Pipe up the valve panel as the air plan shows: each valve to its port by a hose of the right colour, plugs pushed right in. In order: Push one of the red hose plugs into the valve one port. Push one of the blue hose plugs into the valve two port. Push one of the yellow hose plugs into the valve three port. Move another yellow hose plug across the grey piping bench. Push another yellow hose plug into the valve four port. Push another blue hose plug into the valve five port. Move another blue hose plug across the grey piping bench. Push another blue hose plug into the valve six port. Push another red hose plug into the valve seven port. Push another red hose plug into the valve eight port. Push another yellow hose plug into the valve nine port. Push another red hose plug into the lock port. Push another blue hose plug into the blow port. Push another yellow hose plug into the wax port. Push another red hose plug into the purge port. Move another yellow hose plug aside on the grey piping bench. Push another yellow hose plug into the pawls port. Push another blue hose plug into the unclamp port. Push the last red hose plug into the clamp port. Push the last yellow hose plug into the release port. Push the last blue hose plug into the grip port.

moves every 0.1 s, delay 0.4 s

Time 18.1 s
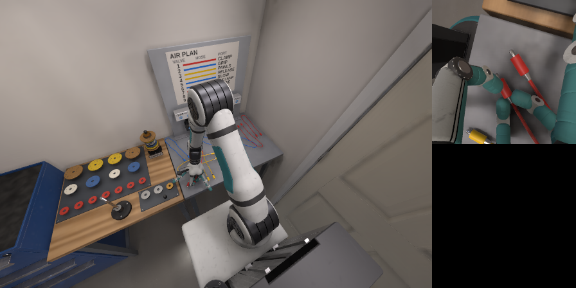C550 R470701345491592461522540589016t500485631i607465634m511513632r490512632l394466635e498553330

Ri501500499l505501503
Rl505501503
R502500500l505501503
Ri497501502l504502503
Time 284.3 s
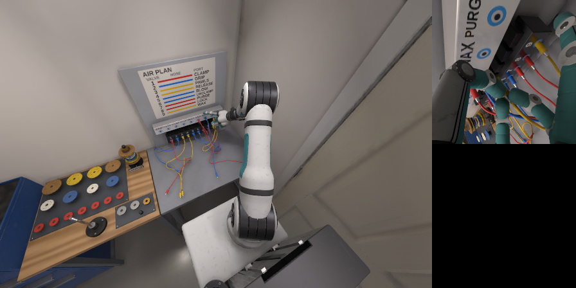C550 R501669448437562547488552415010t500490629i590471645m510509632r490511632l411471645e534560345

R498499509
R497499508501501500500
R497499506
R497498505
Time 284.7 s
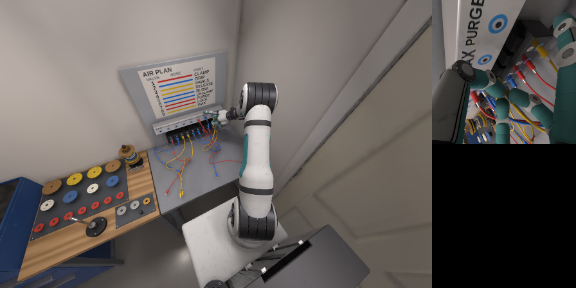C550 R501670451436561547487552415010t500490629i589471645m510509632r490511632l411471645e534563347

R498499505i500500501
R500498504
R502495503t500501500r504497497
R503494503500500500500
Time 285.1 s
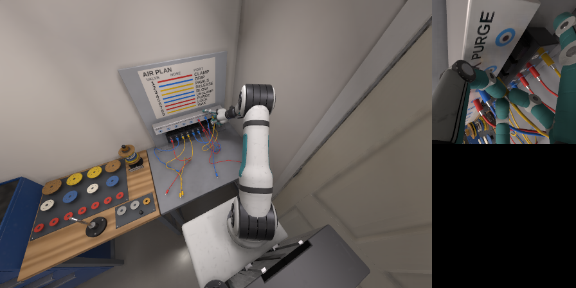C550 R499670455437561548487552416010t500490629i589471645m510509632r490511632l411471645e534564348

R502494503i500500499m495498497
R501496503
R501497502i499500500m495497497
Rr505496497
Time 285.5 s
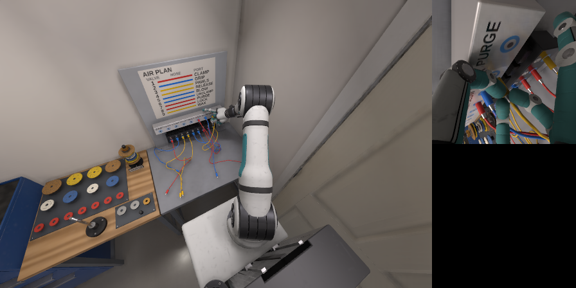C550 R500669456437561547487552416010t500490629i590471645m510510632r490511632l411471645e534565349

hold
hold
hold
hold
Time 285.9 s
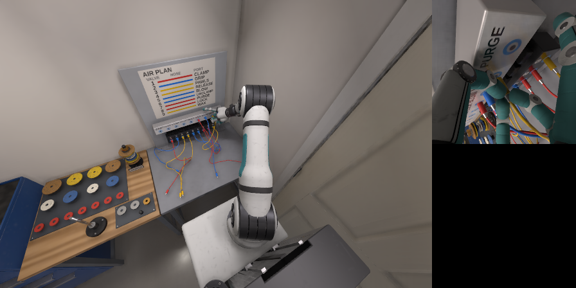C550 R500668457436561547487552415010t500491629i589471645m510510632r490511632l411471645e534565349

Ri501500500
hold
hold
hold
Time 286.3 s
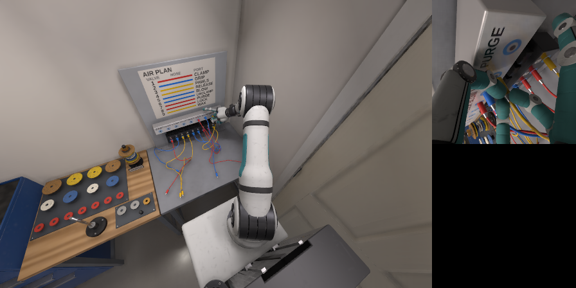C550 R500668457436561547487552415010t500491629i588471645m510510632r490511632l411471645e534565349

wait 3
Rt500503499m494495495r506494496l499500499
R499498502t500503498r506494495
R499498504t500503498m493495494l500501500
R498498506t500502499m493495495r507494495
R497498507l501500500
R497499507
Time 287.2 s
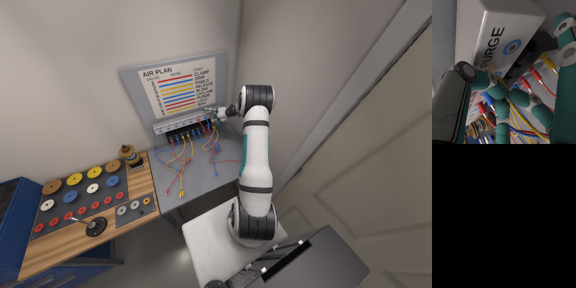C550 R500668457436561547487552415008t500493628i590471645m510509632r490511632l411471645e534565349

R497498507
R497498509m492494495r507493495
R497498509
hold
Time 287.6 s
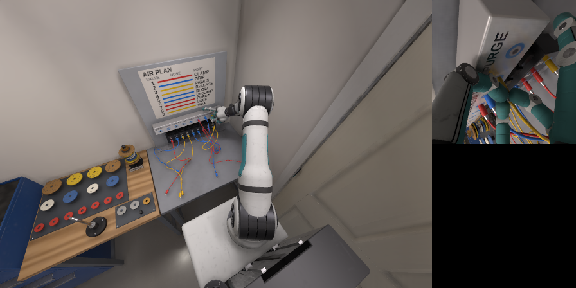C550 R499668458436561547487552415006t500495626i590471645m510509632r490511632l411471645e533566350

hold
hold
hold
hold
hold
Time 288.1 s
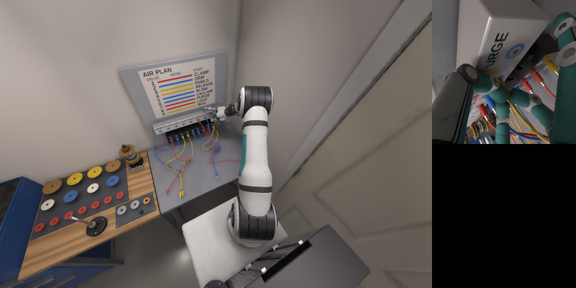C550 R499668459436561547487552415006t500496626i590471645m510510632r490511632l411471645e533566351

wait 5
R499498504t500499501m493494495r507493495
R501498500t500497502i499500500m494495496r506494496
R502499498t500497503m494496497r505495497
R503498496m495498498r505497498
R503498494t500498503
R504498493i501500499l499500500
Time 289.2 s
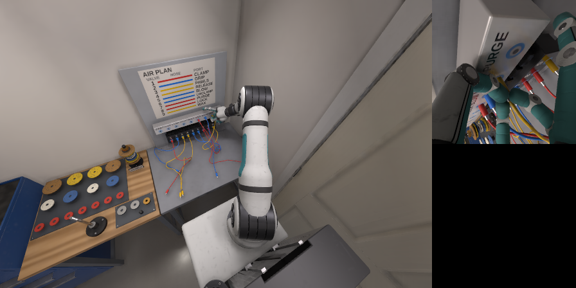C550 R500668458436561547487552415006t500494627i589471645m510509632r490510632l411471645e534566350

R504498492i502499499l498499500
R503498493i503499499m496499498l497499499
R502498496i504499498r504498498l497499499
Ri504499498l497499498
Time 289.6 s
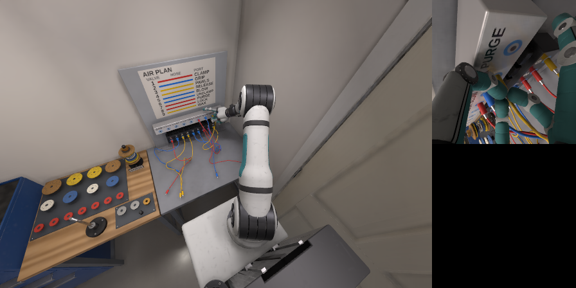C550 R501668456437561548487552416006t500492630i588471645m509508633r490509633l411471645e534564348

Rl497499498
Rt500500502i520493486m497499501r503499500l480494485
R501499498t500495502i516495489m500504501r501503500l484495489
R502498497t500492502i512496491m503508501r499507500l488496491
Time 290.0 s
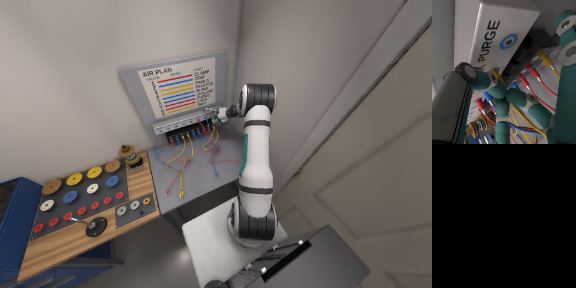C550 R501668455437561548487552416003t500492630i593470643m507507632r492508632l407470644e535563347

R503497495t500490501i506498495m506512500r496511500l495498496
R505496492t500489500m507512500r493511500l496499497
R507496489t500491500m505507500
R509494486t500495500r497503500
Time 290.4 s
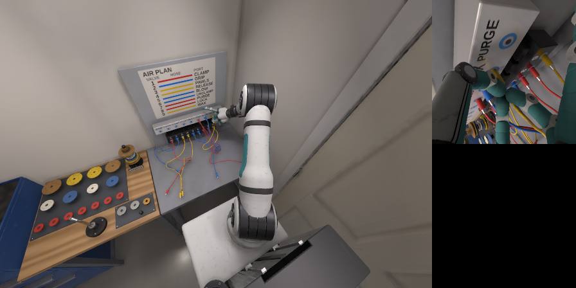C550 R501668454437561548487552416006t500489632i608465633m507508633r492509633l392465633e535563347

R512493483500501500500
R517493477497506500500
R521495471495512500500
R524500467493519500500
